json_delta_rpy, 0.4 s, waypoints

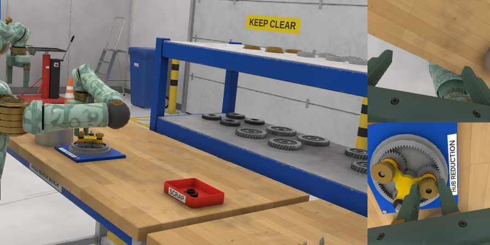R 472 -140 85, 0 0 -100, -99 16 0, 28. L 510 337 198, 0 1 -100, 0 -100 -1, 110. Base. Camera -782 -1636 537, 76 62 -19, 64 -76 9

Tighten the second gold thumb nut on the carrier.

{"right": {"position": {"x": 0.2, "y": 0.5, "z": 0.5}, "rotation": {"roll": -0.1, "pitch": 0.1, "yaw": -30.1}, "grip": 0.00}, "left": {"position": {"x": 0.3, "y": 0.5, "z": 0.5}, "rotation": {"roll": -0.3, "pitch": -0.2, "yaw": 0.1}}, "base": {"forward": 0.2, "left": 0.2, "turn_left": 0.0}}
